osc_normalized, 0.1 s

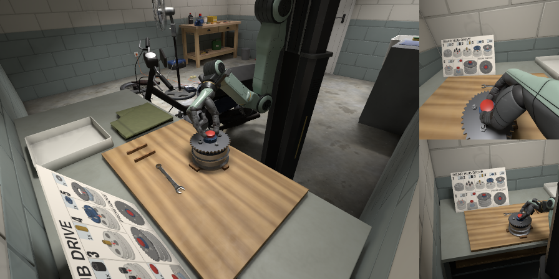R 451 230 141, -11 64 -76, 99 16 -1, 18, tips 20 30 148, 20 80 150, 8 53 76, -13 51 67. Base. Camera 668 815 534, -29 -77 -56, -93 36 -2

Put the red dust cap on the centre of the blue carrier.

[0.002, 0.000, -0.003, 0.000, 0.000, 0.000, 0.95, -0.005, -0.037, 0.007, -0.006, 0.038, 0.010, 0.000, 0.000, 0.000, 0.000, 0.000, 0.000, 0.000, 0.000, 0.000]
